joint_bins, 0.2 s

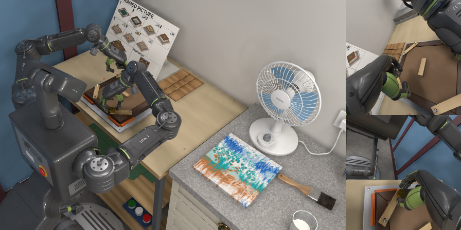R joints 90 2 -80 78 122 -85 -68, 355 117 64, 0 0 -100, -82 57 0, 28, tips 15 25 124, 24 68 126, 7 69 126, -10 40 66, -21 39 59. L joints 93 62 -74 102 99 -71 -7, 491 241 115, 0 0 -100, -68 73 0, 17, tips 16 -24 107, 17 -70 108, 6 -43 74, -10 -40 66, -21 -39 60. Torso joints 270. Base. Camera -358 -825 1191, 55 46 -70, 70 -71 8

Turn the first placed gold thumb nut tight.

144 110 114 99 152 100 74 47 128 132 128 128 123 128 128 123 128 128 128 128 128 128 128 133 126 130 126 131 122 129 48 128 128 128 128 128 128 128 128 128 128 128 128 128 128 128 118 128 128 128
